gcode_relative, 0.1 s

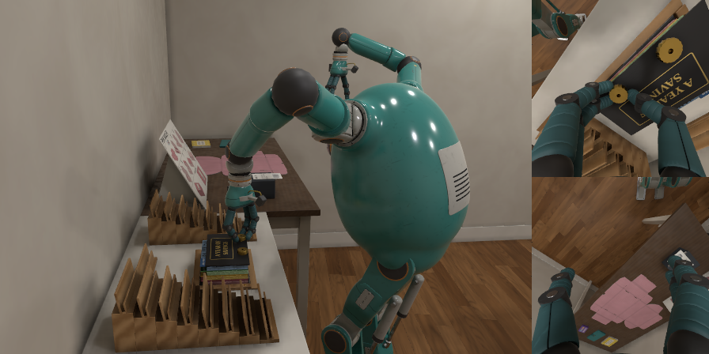R 387 -343 368, 1 0 -100, 0 100 0, 126, tips 0 -75 146, 12 74 147, -12 74 147. L 199 443 79, 1 -1 -100, 3 100 -1, 18, tips 0 17 145, 12 -18 147, -12 -17 146. Base. Camera -577 1273 576, 61 -74 -28, -77 -64 1

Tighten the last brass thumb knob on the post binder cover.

T2 G91 G1 X0.7 Y-0.4 Z-0.1 A0.3 B0.0 C-12.1 S2.9
